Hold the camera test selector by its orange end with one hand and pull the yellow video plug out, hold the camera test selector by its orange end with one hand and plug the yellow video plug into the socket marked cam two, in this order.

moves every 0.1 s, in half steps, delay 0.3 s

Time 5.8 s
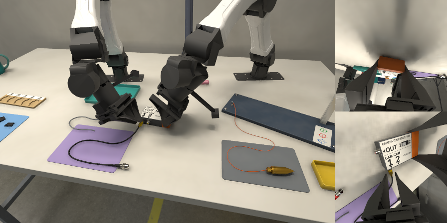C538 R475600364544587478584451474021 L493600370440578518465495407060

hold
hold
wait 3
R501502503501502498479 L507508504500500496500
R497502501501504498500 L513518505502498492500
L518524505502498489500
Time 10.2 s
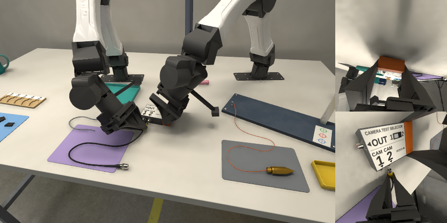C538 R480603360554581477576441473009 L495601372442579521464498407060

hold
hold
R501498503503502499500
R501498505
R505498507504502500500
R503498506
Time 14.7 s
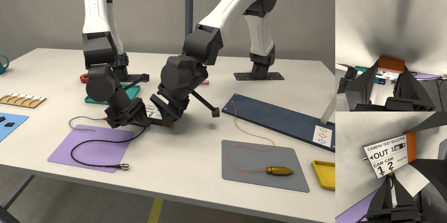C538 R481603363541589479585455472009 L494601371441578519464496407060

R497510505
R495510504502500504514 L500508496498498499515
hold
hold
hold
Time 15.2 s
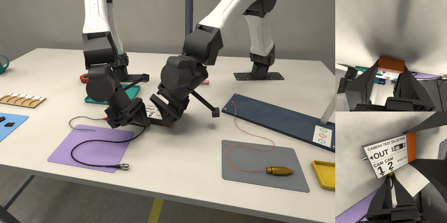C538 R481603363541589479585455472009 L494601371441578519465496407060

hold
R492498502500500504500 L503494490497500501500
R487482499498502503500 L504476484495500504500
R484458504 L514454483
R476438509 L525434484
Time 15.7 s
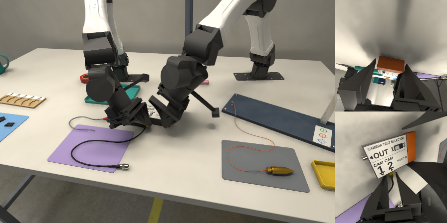C538 R481603363541589479585455472023 L494601371441578519465496407075

R470426513 L537416484
R467424518 L540410486
R474436517 L536424489
R483454513 L526446492
R492474507 L514470496
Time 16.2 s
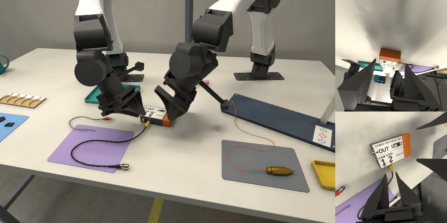C538 R475590366539589478585456471023 L501588367440578518465494407075

hold
hold
hold
hold
hold
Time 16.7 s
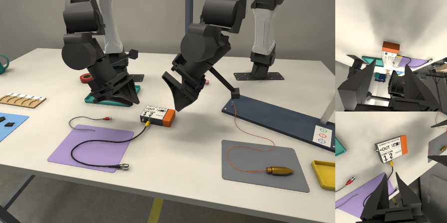C538 R473585368539590479585456471023 L505582367440578518465494407075

hold
hold
hold
hold
hold
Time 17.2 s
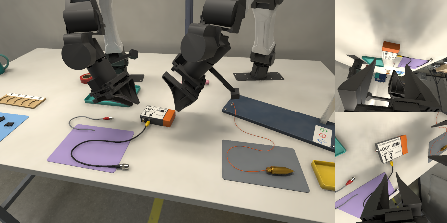C538 R473585368539590479585456471023 L505582367440578518465494407075

hold
hold
hold
hold
hold
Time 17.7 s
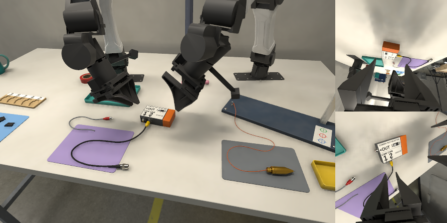C538 R473585368539590479585456471023 L505582367440578518465494407075

done
